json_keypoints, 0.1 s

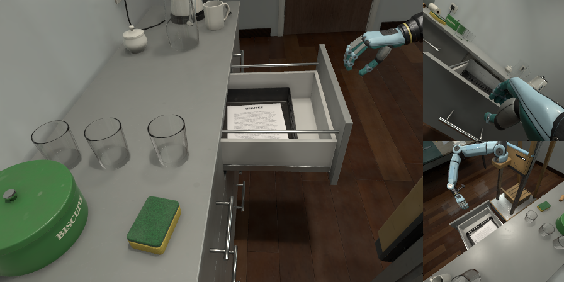R 783 93 823, -1 46 -89, -3 89 46, 30, tips 14 24 125, 21 69 125, 4 69 125, -12 70 122, -28 72 109. Camera -83 382 1299, 74 15 -66, 12 -99 -10
{"arm": {"points": [784.0, 37.7, 929.5, 783.8, 70.9, 811.5, 782.4, 115.2, 834.6], "thumb": [14.4, 24.3, 124.9], "index": [21.2, 69.2, 125.4], "middle": [3.6, 69.5, 125.4], "ring": [-12.4, 69.9, 122.0], "little": [-27.5, 71.6, 109.3]}}

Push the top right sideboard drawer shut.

{"arm": {"points": [777.6, 14.6, 857.6, 777.2, 66.0, 746.2, 776.8, 106.4, 776.3], "thumb": [14.6, 24.0, 124.9], "index": [21.2, 69.7, 125.4], "little": [-27.5, 71.7, 109.3]}}
